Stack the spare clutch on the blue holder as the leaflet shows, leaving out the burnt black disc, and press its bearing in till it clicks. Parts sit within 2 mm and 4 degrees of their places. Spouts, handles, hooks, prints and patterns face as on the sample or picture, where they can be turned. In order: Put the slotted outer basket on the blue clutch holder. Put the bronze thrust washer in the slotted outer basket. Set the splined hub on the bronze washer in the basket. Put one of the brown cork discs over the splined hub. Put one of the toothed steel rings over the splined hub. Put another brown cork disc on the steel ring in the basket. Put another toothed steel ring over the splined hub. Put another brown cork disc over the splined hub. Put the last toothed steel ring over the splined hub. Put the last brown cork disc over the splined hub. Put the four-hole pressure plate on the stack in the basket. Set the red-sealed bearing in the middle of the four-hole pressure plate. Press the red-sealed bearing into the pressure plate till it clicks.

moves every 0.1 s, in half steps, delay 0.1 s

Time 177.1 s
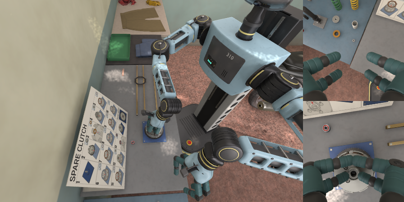C554 R504665331464593503509500600000t519494605i519504604m481515610r481484610e516603404 L532633264464588471458512590041t519528613i519472613m481472613r481528613e627586267

Rt500497502i500503502m500495496r500505496
Rt500496502i500505503m500497498r500503498
hold
Rt500502499i500498499m500492495r500508495
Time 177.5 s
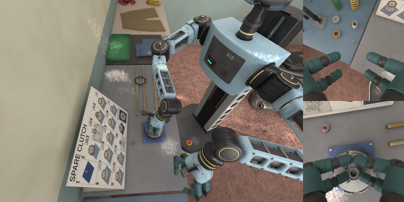C554 R504666331464593503509500600000t519491607i519507606m481516609r481484609e516604404 L532633264464588471458512590041t519528613i519472613m481472613r481528613e627586267

Rt500507495i500490493m500486490r500514490
Rt500510493i500486489m500482486r500518486
Rt500507494i500490491m500483486r500517486
Rt500500498i500498496m500488490r500512490
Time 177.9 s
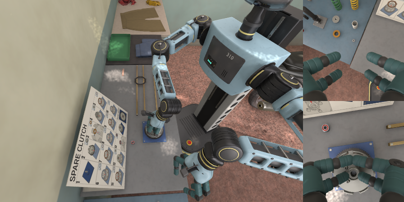C554 R504666331464593503509500600000t519494605i519504604m481515609r481484609e516603404 L532633264464588471458512590041t519528613i519472613m481472613r481528613e627586267

Rt500489502i500511502m500498497r500502497
Rt500483504i500519505m500505500r500496500
Rm500506500r500495500
Rt500493502i500510503r500494501
Rm500502500r500497500
